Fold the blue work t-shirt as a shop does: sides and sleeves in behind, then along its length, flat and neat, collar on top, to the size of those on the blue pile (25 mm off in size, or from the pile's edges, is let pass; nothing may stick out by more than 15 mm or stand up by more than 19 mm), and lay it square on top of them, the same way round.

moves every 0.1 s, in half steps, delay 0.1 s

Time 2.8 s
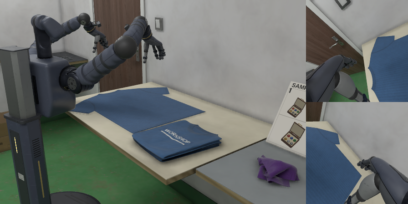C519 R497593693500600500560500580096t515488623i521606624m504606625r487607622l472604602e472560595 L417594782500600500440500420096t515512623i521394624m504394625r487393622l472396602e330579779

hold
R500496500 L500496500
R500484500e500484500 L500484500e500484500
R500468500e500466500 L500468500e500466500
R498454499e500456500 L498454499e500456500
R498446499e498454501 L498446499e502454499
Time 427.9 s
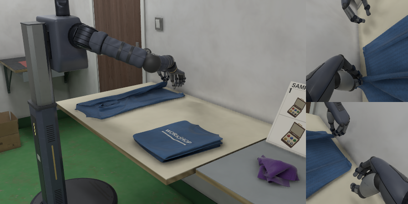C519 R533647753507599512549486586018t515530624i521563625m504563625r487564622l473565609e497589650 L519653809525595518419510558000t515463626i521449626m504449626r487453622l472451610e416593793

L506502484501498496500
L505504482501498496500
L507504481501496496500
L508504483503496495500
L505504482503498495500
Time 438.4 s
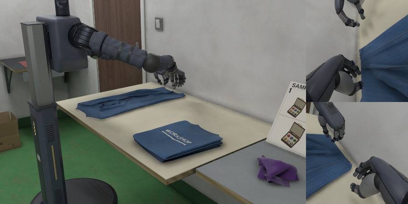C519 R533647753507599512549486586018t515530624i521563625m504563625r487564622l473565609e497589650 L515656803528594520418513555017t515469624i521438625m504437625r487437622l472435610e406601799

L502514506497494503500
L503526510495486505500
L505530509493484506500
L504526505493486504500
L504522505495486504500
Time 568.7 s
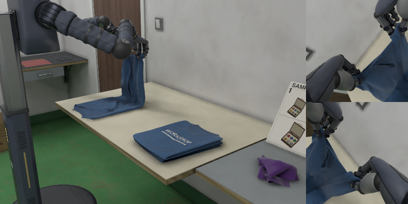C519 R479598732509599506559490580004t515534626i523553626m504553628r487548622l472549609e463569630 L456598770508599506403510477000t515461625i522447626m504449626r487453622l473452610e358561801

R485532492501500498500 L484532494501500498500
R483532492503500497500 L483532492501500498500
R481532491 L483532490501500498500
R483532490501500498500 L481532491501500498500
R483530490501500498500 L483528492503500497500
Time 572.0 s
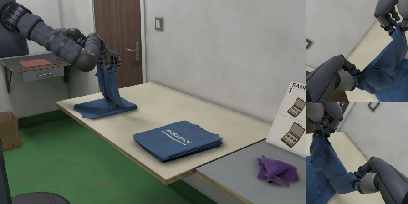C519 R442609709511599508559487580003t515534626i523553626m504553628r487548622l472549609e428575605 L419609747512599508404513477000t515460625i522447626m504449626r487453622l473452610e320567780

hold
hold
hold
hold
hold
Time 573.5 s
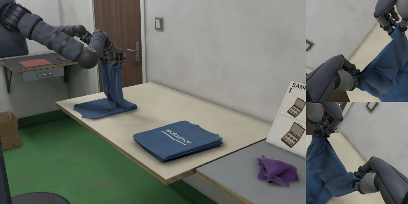C519 R452605716511599508559487580003t515534626i523553626m504553628r487548622l472549609e430572612 L429605754511599508403513477000t515460625i522447626m504449626r487453622l473452610e326564779

R544480532 L544480532
R541482530 L541482530
R543488530501500498500 L541488530
R543492530 L544490532501500498500e527484493
R543492530503500497500 L543492530503500495500e529484492
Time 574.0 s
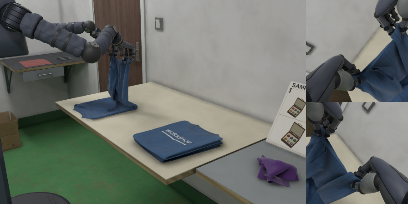C519 R464601725512599508558487580003t515534626i523553626m504553628r487548622l472549609e432568622 L441601763512599508404513477000t515460625i522447626m504449626r487453622l473452610e334561777

R544492532503500495500 L544492532
R543492530503500495500 L543494530503500497500
R541494528503500495500 L541492530505500495500
R538496525505502495500e502484524 L536496525503500495500
R529496521e501486520 L531496521503500495500
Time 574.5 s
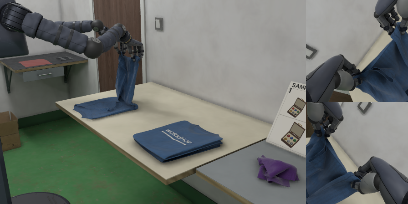C519 R476599733515598511558482579003t515534626i523553626m504553628r487548622l472549609e432565631 L453599771515598511404517478000t515460625i522447626m504449626r487453622l473452610e342558773

R523498515503500497500 L523498516
R515502510 L515502510501500498500
R512504507501500498500 L510504508
R508508506 L507510504
R505514505 L505514505
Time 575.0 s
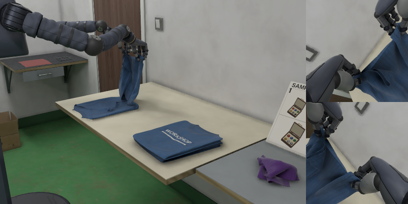C519 R480600736517598512558480579003t515534626i523553626m504553628r487548622l472549609e432564635 L457600774517598512404519478000t515460625i522447626m504449626r487453622l473452610e346558771

R505520503 L504520505
R504520501 L503520503
R501512502 L502512499
L500502500
hold
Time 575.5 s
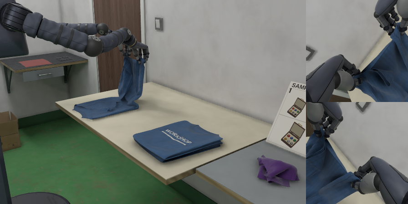C519 R481604737517598512558480579003t515534626i523553626m504553628r487548622l472549609e431565636 L458604775517598512404519478000t515460625i522447626m504449626r487453622l473452610e346559770

hold
hold
hold
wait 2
R500496500 L500496500
R505478503 L505478503501498498500
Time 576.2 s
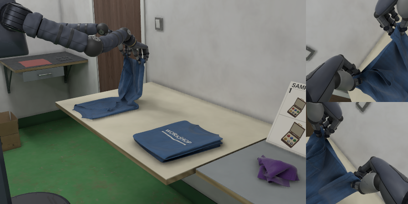C519 R481604737517598512558480579003t515534626i523553626m504553628r487548622l472549609e431565636 L458604775517598512404519478000t515460625i522447626m504449626r487453622l473452610e346559770

R510460506501500498500 L510460506
R512458507 L512458507501500498500
R513466509501500498500 L512466507
R515478508501500498500 L514476506503500497500
R515486508501500498500 L515486508
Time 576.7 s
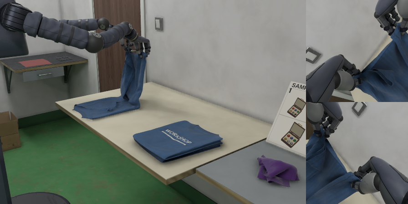C519 R485595739519597513557478579003t515534626i523553626m504553628r487548622l472549609e432561639 L462594777520597514405522478000t515460625i522447626m504449626r487453622l473452610e349555770

R515498508503500497500 L515498510503500497500
R515508508503500495500 L515506510
R515514508503500495500 L513514509503500497500
R512514507 L510516508503500495500
R507516504501500498500 L508516506
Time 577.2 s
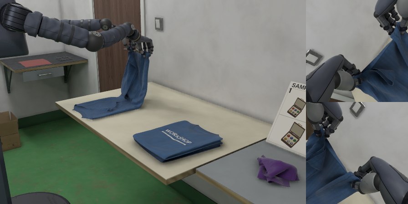C519 R489596741522596516557475578003t515534626i523553626m504553628r487548622l472549609e431560642 L466596780522596516406525478000t515460625i522447626m504449626r487453622l473452610e352556767

R503516503 L505516503
R503516503 L502516501
R502516501 L502516501
R502516499 L502516501
R500516500 L500516500
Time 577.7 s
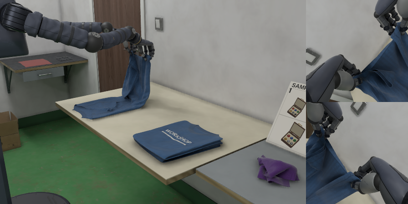C519 R490601742522596516556474578003t515534626i523553626m504553628r487548622l472549609e430562643 L467601780523596516406526479000t515460625i522447626m504449626r487453622l473452610e353557765

R498514499 L496514499
R493514496499500502500 L493512496499498502500
R487512491 L487512491e489502507
R484512488 L484512488e485504512
R490506492 L488508495
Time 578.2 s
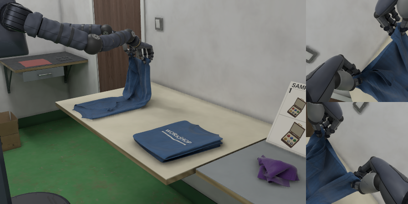C519 R488605741522596515557475579003t515534626i523553626m504553628r487548622l472549609e430565641 L464605779522596516406525478000t515460625i522447626m504449626r487453622l473452610e351559766

R496500499 L496502499
hold
hold
hold
hold
hold
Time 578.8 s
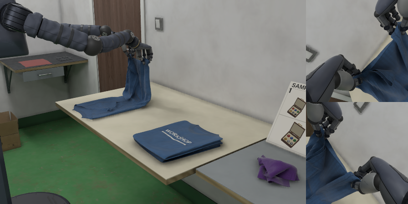C519 R487605740521596515557475579003t515534626i523553626m504553628r487548622l472549609e430565641 L464605779521596516406525478000t515460625i522447626m504449626r487453622l473452610e350559766

hold
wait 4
R497500497 L497498497
R485500490499500502500 L485500490499502502500
R474500482 L472502483497502503500
R468500480499500502500e506508467 L468500480497500503500
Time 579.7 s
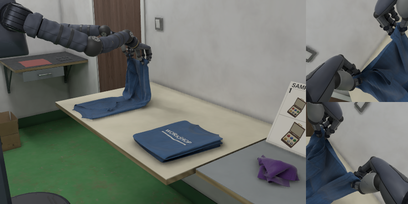C519 R484605738520597515557476579003t515534626i523553626m504553628r487548622l472549609e430566638 L461606777520597515405523478000t515460625i522447626m504449626r487453622l473452610e348560768

R465502478499500502500 L467500478
R466504476497500503500 L465504478499500502500
R466506476497500505500 L465506478497502505500
R465506478 L466506476
R465512477 L465512477
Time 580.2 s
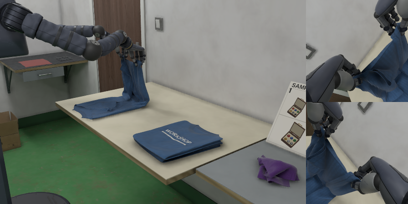C519 R475607732518598513557479579003t515534626i523553626m504553628r487548622l472549609e430570629 L452607770518598513405520478000t515460625i522447626m504449626r487453622l473452610e340563773

R462516475 L462516475
R460522474 L460522474
R462526473 L460526474
R462528475 L462528473e471516506
R464530475 L464530475e472514505
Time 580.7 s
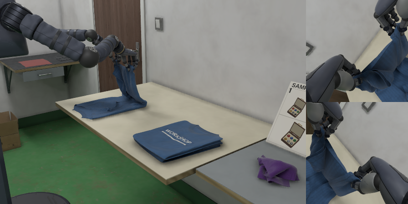C519 R464613725518598513557479579003t515534626i523553626m504553628r487548622l472549609e428576620 L441613763518598513405520478000t515460625i522447626m504449626r487453622l473452610e331568775

R464530475 L464530475
R464530475501500498500 L465532477499500498500
R465530477e488518470 L465530477501500498500
R465534477501500498500e486518471 L465532477503500497500
R465536478503500497500e480522472 L466536476503500497500
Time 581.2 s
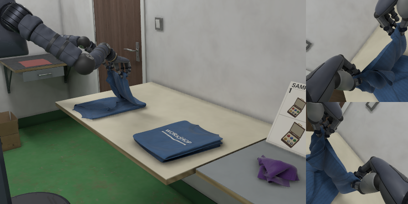C519 R454622718520597514557477579003t515534626i523553626m504553628r487548622l472549609e424581611 L431621757520597514405523479000t515460625i522447626m504449626r487453622l473452610e323574775

R465538478503500497500 L466538476501500498500
R467538478503500495500 L465538478501500498500
R467538478 L468538480503500495500
R468536480501500498500 L468538480503500495500
R469534479503500495500 L469536479503500497500
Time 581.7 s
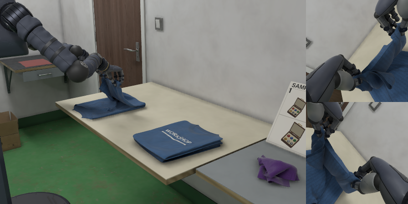C519 R445632713523596516556473578003t515534626i523553626m504553628r487548622l472549609e417588604 L422632751524596516406527479000t515460625i522447626m504449626r487453622l473452610e315582772

R472534481503500495500 L472534481503500497500e477518492
R472534481503500495500 L472532481503500495500e477516492
R472532483503500495500 L472530483503500495500
R473528485503500495500 L473528485503500495500
R475528484505500495500 L473528485503500495500
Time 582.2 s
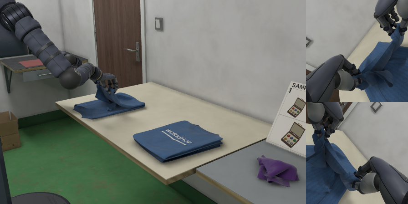C519 R438641708527594519555468577003t515535626i523553626m504553628r487548622l472549609e410594599 L415641746527594519407531480000t515460625i522447626m504449626r487453622l473452610e308587769

R475528486 L475528486505500495500
R477526485503500497500 L478526487
R485516492 L487516491501500498500
hold
hold
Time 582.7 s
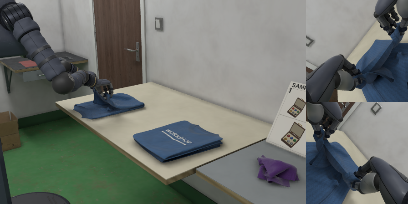C519 R433646705530593522554465576003t515535626i523553626m504553628r487548622l472549609e404597596 L410646743531593521408535481000t515460625i522447626m504449626r487453622l473452610e304590766

hold
hold
hold
hold
hold
hold
